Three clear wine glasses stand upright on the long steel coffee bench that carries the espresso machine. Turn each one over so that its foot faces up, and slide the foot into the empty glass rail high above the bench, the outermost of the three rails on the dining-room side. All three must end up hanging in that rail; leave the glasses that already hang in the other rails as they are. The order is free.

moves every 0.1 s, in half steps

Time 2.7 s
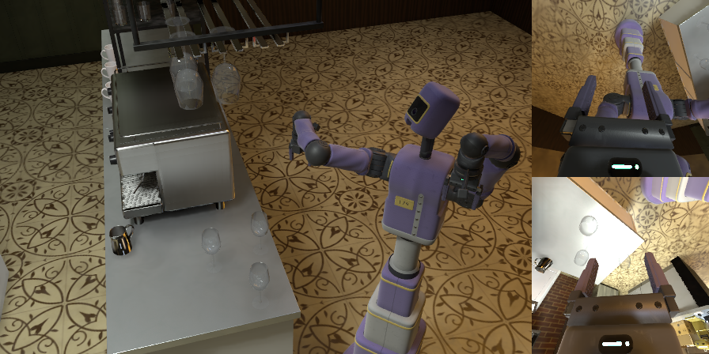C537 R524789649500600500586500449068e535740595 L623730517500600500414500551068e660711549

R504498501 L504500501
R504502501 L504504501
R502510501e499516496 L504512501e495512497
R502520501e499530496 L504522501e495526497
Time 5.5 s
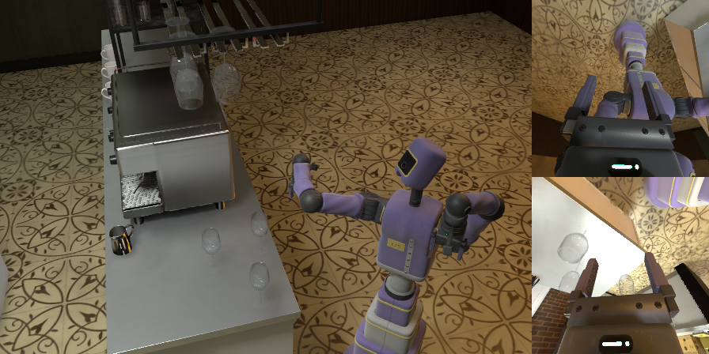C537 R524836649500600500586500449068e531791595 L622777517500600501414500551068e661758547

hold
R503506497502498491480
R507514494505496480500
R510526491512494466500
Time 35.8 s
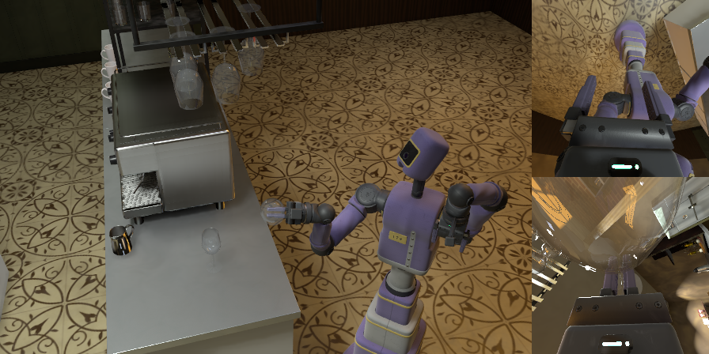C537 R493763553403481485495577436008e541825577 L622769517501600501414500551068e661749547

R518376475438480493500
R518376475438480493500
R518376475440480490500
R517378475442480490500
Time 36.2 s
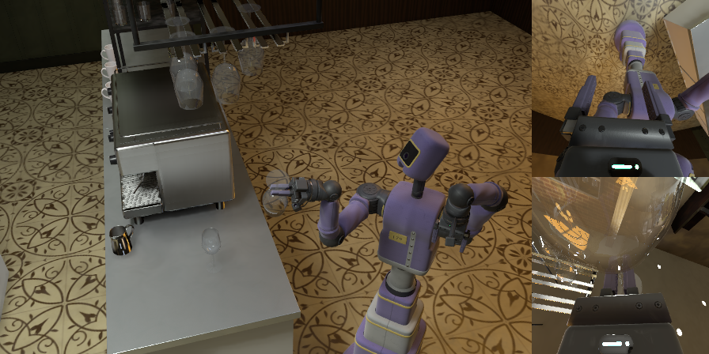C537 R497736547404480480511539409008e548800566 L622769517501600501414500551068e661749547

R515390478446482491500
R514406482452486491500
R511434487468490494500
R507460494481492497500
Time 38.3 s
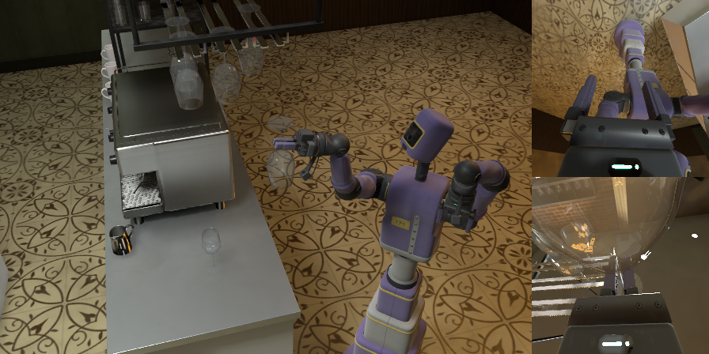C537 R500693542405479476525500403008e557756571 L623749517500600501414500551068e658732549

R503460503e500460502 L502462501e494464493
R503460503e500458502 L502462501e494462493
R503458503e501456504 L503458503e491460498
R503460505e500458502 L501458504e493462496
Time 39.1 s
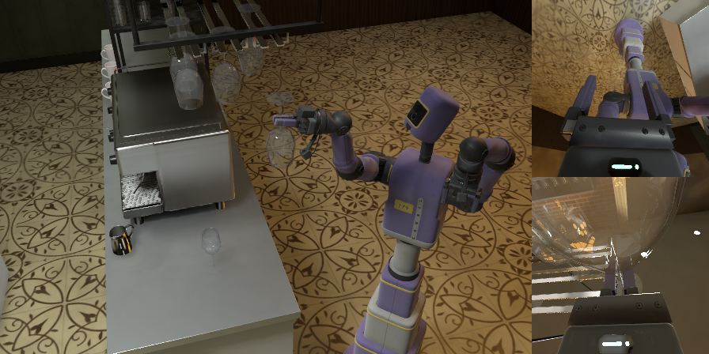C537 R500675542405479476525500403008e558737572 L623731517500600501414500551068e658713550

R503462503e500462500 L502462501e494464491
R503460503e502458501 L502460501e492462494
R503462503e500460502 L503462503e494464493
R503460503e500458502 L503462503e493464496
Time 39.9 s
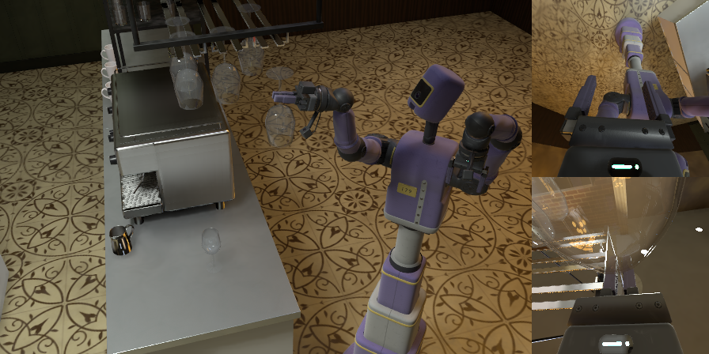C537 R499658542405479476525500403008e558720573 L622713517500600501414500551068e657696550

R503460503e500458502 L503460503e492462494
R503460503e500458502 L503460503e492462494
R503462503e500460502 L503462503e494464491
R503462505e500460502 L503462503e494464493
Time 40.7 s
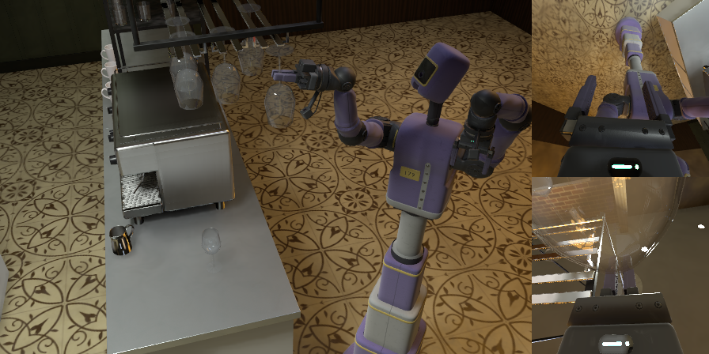C537 R499644541405479476525500403008e557705572 L622699516501600501414500551068e659680549

hold
hold
R503498505500500500500 L503498505
hold
hold
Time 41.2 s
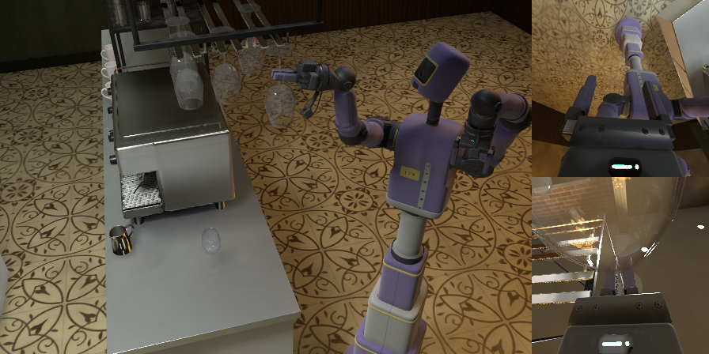C537 R499643541405479476525500403008e557705572 L622699516500600501414500551068e660679549

R502498508500500500505
R501498514500500500490
R500498525
R497498536
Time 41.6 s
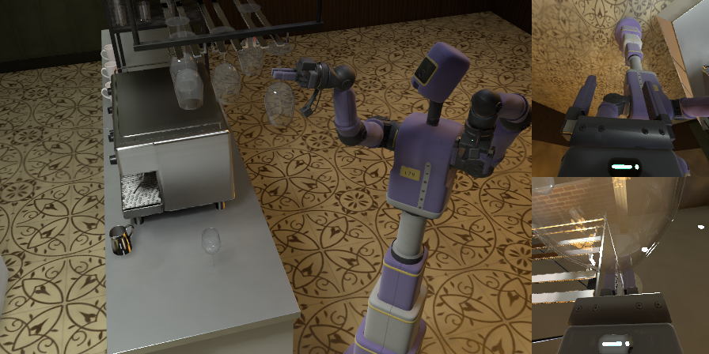C537 R499643544405479475525500403008e556705572 L623699516500600501414500551068e660679549

R493500547500502500500
R489500556
R488498561
R488498561500502500500
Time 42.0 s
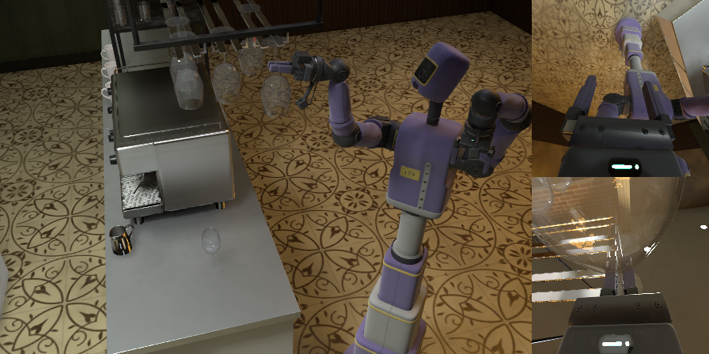C537 R497643555405479476525500403008e553707573 L623699516500600501414500551068e660679549

R487500563
R486498567498504500500
R485498574
R483500580500502500500
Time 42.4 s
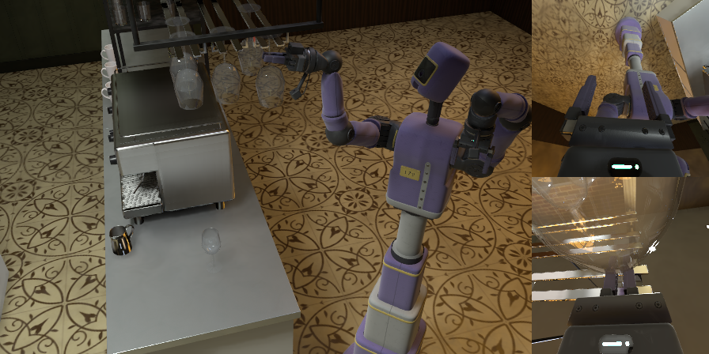C537 R493643569405479478523500403008e548708577 L622699516500600501414500551068e659679549

R482500585500502500500
R482500587
R483502582500502500500
R487502571500504500500
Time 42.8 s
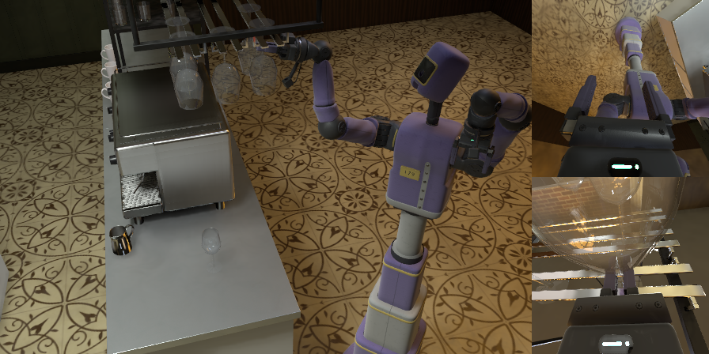C537 R488644588405479479522500402008e543706584 L622699517500600501414500551068e659679549

R491504554
R495504538
R499504523
R503502514
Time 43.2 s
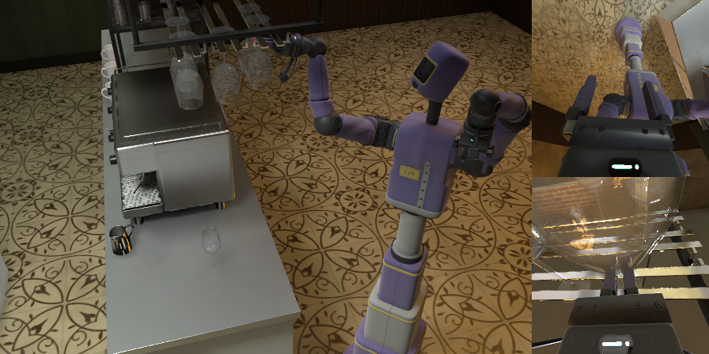C537 R485645597404479480520500402008e541706588 L622699517501600501414500551068e659679549

R504500507
R505498505500500500513
R505498503
hold
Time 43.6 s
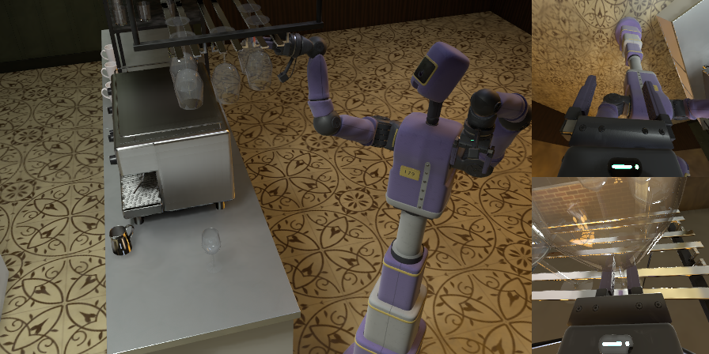C537 R485646597404479480521500402020e540706588 L622699517500600501414500551068e659679549

hold
R506498500500500500504
R513498503
R524498506500500500510
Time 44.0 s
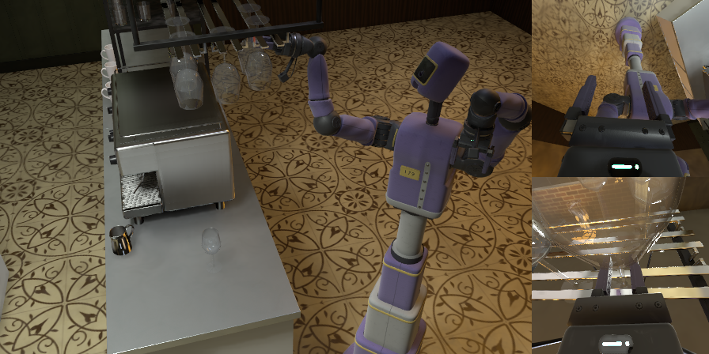C537 R486646598404479480521500402025e541706588 L622699517501600501414500551068e659679549

R541498508
R556498511500500500510
R563498513
R559498512500500500504
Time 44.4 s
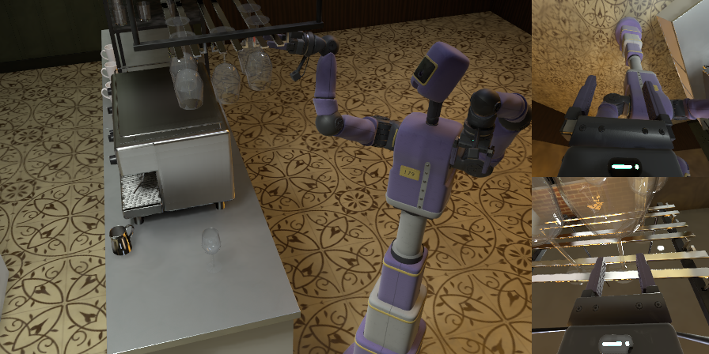C537 R496646600404479480520500402044e542705586 L622699517501600501414500551068e659679549

R544498510
R529498507
R516498504
hold
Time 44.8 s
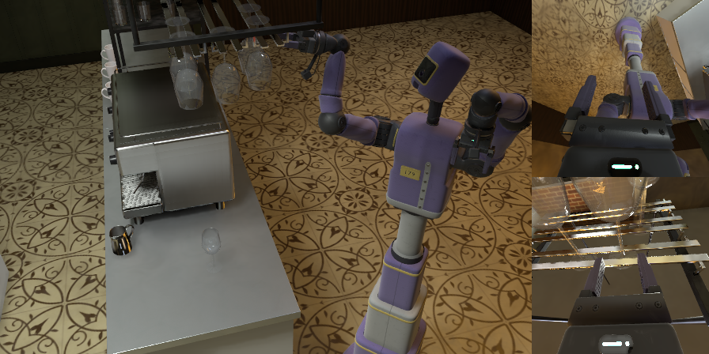C537 R502646601404479480520500402048e544704585 L622699517500600501414500551068e659679549

hold
hold
hold
hold
R507498502
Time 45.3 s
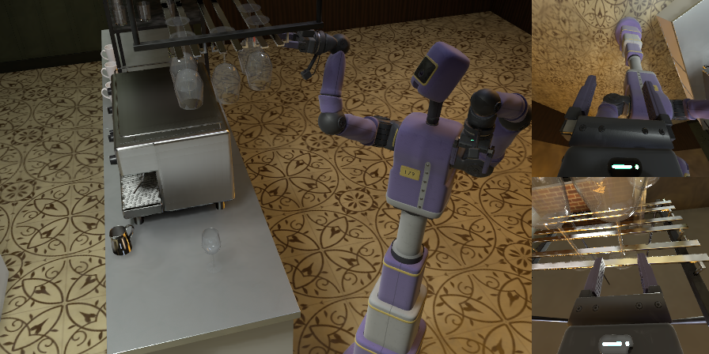C537 R502646601404480480521500402048e544704585 L622699517501600501414500551068e659679549

R507498502
R507498502
hold
hold
hold
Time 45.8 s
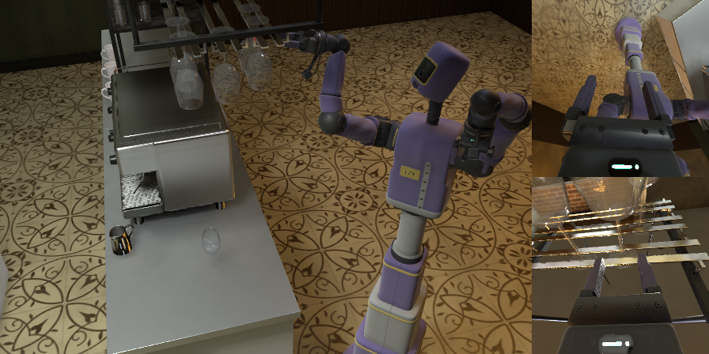C537 R503646601404480480521500402048e544704585 L622699517500600501414500551068e659679549

R504504501 L503504503
R504512501e497518497 L505512503e495514495
R503520503e498528500 L504522501e493526496
R503528503e498536500 L504532501e493536496
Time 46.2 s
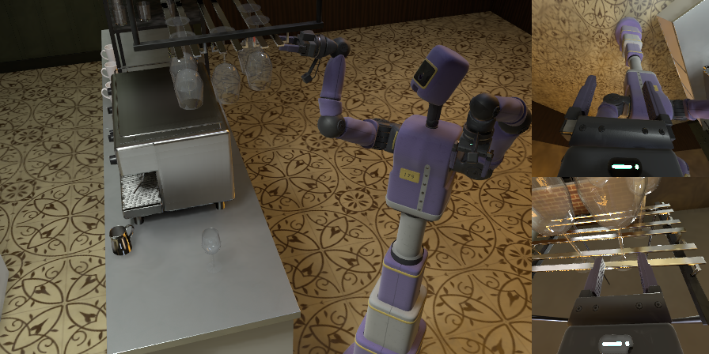C537 R503649601404479480521500402048e543707585 L622702516501600501414500551068e659682549

R504536501e498542499 L503538503e495540495
R504546501e497550495 L503546503e499542496
R505550503e496552493 L504550501e501542496
R505544503e497550495 L504546501e501542496
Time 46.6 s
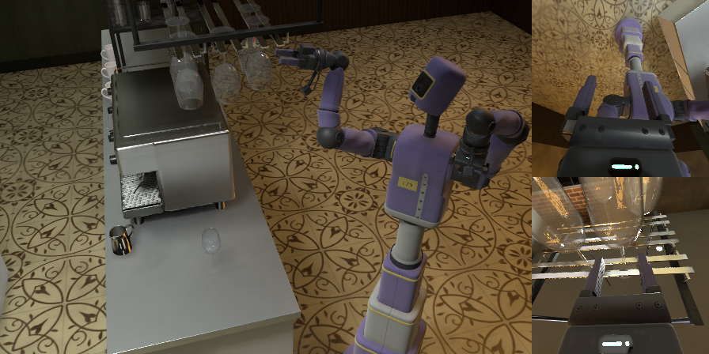C537 R503660601404479480521500402048e543717585 L622713516501600501414500551068e660691548

R504538501e497546497 L505540503e497542495
R504538501e500544498 L505540503e495542495
R505540503e500544498 L505540503e495542495
R503540503e497546497 L503540503e495542495
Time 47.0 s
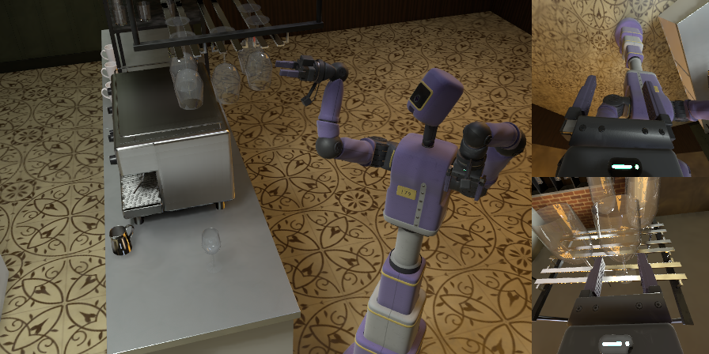C537 R503669601404479480520500402048e542726585 L622722517500600501414500551068e661700548

R502538501e499544496 L502538501e493542496
R504538501e499544496 L504540501e495542495
R504538501e500544498 L504540501e495542495
R504538501e497544497 L505540503e495542495
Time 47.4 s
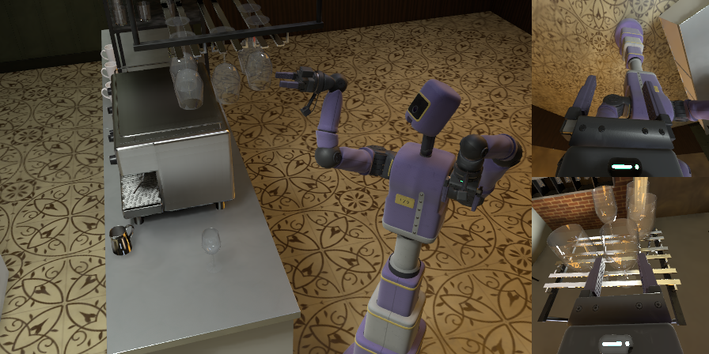C537 R503678601404479480520500402048e542735585 L622731516500600501414500551068e661709548

R504538501e499544496 L503540503e495542495
R505540503e499544496 L502542501e495542495
R505538503e500542498 L504540501e495542495
R502538501e498544499 L505540503e495542495
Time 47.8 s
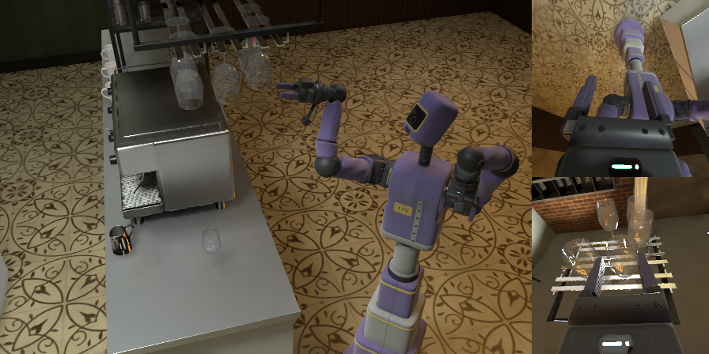C537 R503687601404479480521500402048e542744585 L622740516500600501414500551068e661718548

R502538501e497544497 L505540503e495544495
R504542501e497546497 L502542501e496544493
R504540501e497546497 L502542501e496542493
R504536501e499542496 L504538501e495542495
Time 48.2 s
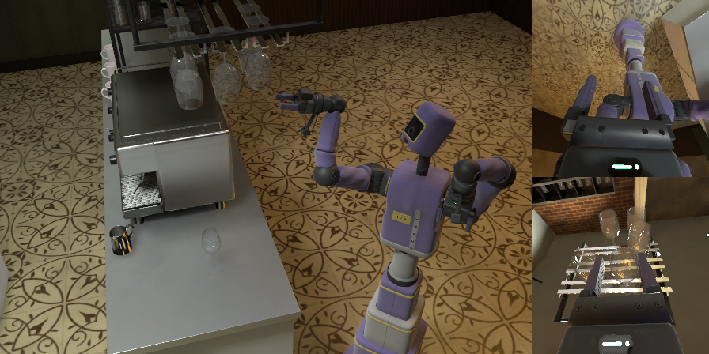C537 R503696601404479480521500402048e541753585 L622750516501600501414500551068e661727547

R505538503e499542496 L505540503e495542495
R503540503e497546497 L503542503e497542495
R503538503e497544497 L503538503e495542495
R505536503e499542496 L504536501e493542496
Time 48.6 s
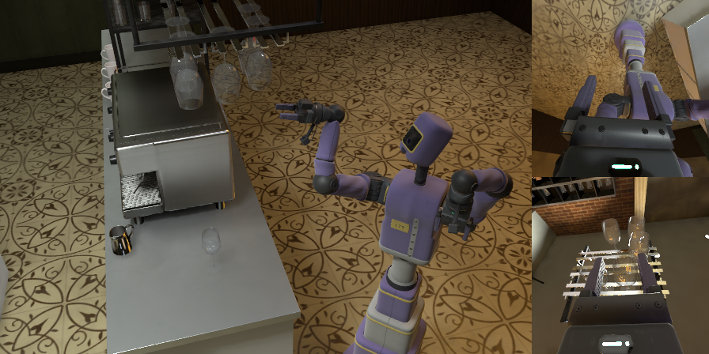C537 R503705601404479480521500402048e541762585 L622758517500600501414500551068e661736547

R505532503e500540498 L504534501e491542496
R504526501e500532500 L503528503e488538495
R502516501e500524498 L503518503e491526496
R503506503
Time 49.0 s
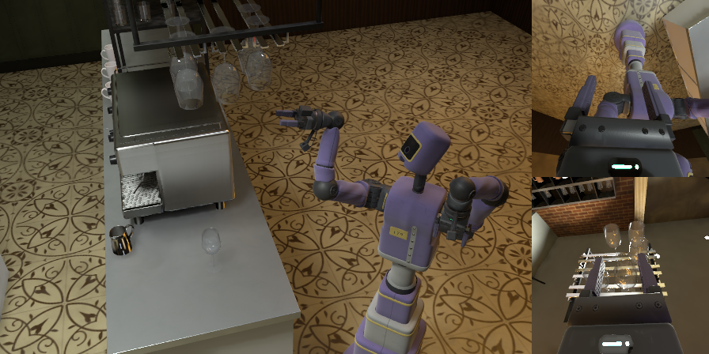C537 R503710601404479480521500402048e542768585 L622763517500600501414500551068e660744547

hold
R505500503
hold
hold
L504502501
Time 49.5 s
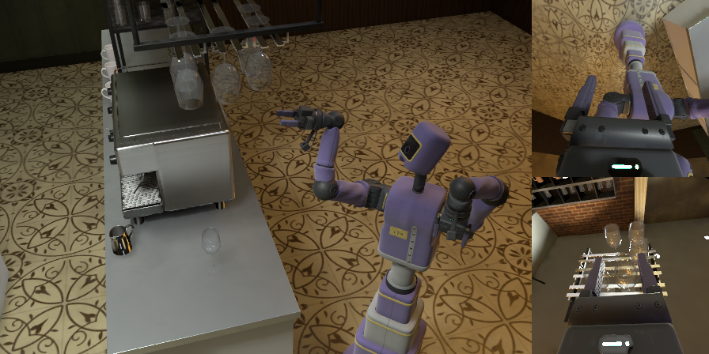C537 R503710601404480480521500402048e541768585 L622763517500600501414500551068e660744547

R504506501e497512497 L504508501e497508495
R504516501e497522497 L502516501e495518495
R502522501e497530497 L502524501e495526495
R502530501e497536497 L502532501e495534495
